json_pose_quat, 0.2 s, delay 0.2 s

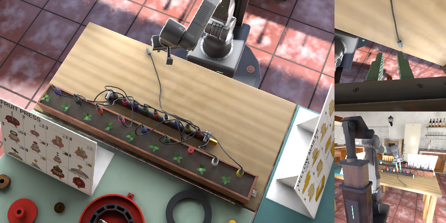R 351 -167 164, -19 -27 -94, 50 -85 15, 24. Base. Camera 1107 189 1519, -34 -16 -92, -36 93 -3
{"arm": {"position": [0.351, -0.167, 0.164], "rotation": [0.109, 0.954, 0.248, -0.125], "gripper": 0.024}, "base": [0.000, 0.000, 0.000]}

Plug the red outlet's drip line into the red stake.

{"arm": {"position": [0.322, -0.230, 0.090], "rotation": [0.134, 0.904, 0.309, -0.263]}}
